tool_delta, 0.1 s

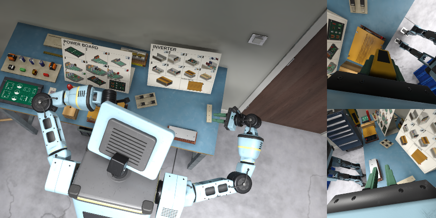R 371 1477 495, -77 57 27, 32 -1 95, 21. L -185 1496 515, -2 100 -1, 6 -1 -100, 42. Base. Camera 1738, 6 94 34, 100 -6 0

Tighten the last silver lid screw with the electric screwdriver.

R500500500 L500500499500500500490
